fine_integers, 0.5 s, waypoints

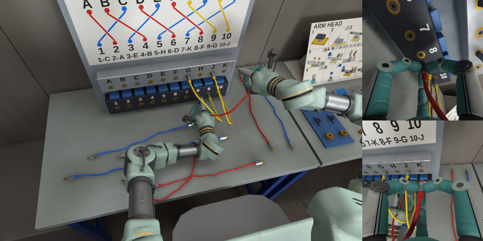R 595 -208 1132, 87 13 -47, -18 -81 -56, 9, tips 0 -15 131, 11 3 131, -12 3 131. L 664 -83 924, 99 -12 -6, 8 9 99, 9, tips 0 14 131, 10 -5 132, -11 -6 132. Base. Camera 74 168 1698, 55 -16 -82, -23 -97 3
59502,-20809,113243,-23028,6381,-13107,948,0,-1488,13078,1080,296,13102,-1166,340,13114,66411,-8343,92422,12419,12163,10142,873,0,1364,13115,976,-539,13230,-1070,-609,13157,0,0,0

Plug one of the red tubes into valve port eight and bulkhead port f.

59502,-20810,113241,-23026,6383,-13094,0,0,-685,12576,407,53,12699,-340,-540,12308,69146,-8213,91924,12287,12413,10511,0,0,311,12456,-567,355,11959,430,290,12054,9,6,3
